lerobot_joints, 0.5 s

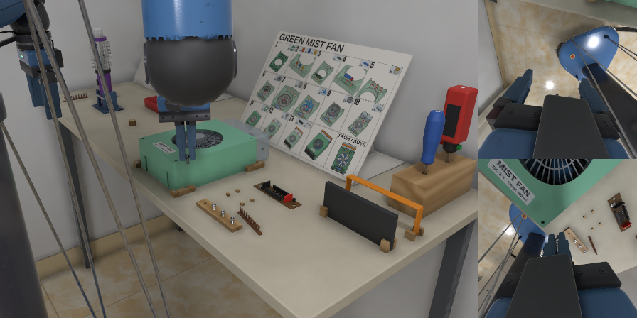R joints -31 -17 109 0 -92 2, 295 -90 103, 1 0 -100, 48 -88 1, 8. L joints 4 -26 127 0 -101 -35, 274 228 168, 0 0 -100, -52 -85 0, 94. Torso joints 805. Base. Camera -393 -468 451, 84 33 -42, 36 -93 0
{"right_j1.pos": -30.6, "right_j2.pos": -16.9, "right_j3.pos": 109.1, "right_j4.pos": -0.4, "right_j5.pos": -91.9, "right_j6.pos": 2.1, "right_grip.pos": 8, "left_j1.pos": 3.7, "left_j2.pos": -25.7, "left_j3.pos": 126.7, "left_j4.pos": 0.1, "left_j5.pos": -101.1, "left_j6.pos": -35.0, "left_grip.pos": 100, "t1.pos": 805.2, "forward.pos": 0.0, "left.pos": 0.0, "turn_left.pos": 0.0}

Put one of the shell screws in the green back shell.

{"right_j1.pos": -35.0, "right_j2.pos": -11.7, "right_j3.pos": 105.5, "right_j4.pos": -0.1, "right_j5.pos": -93.7, "right_j6.pos": 6.4, "right_grip.pos": 0, "left_j1.pos": 3.9, "left_j2.pos": -25.8, "left_j3.pos": 126.7, "left_j4.pos": 0.1, "left_j5.pos": -101.0, "left_j6.pos": -35.2, "left_grip.pos": 100, "t1.pos": 805.2, "forward.pos": 0.0, "left.pos": 0.0, "turn_left.pos": 0.0}
